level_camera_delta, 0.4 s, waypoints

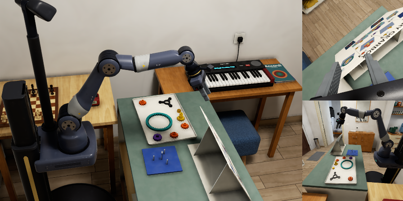R 287 984 1343, 51 85 -15, -23 -3 -97, 44. Base. Camera 1378, 2 61 80, 100 -3 0

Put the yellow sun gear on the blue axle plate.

R445554632502479507500 B500500500
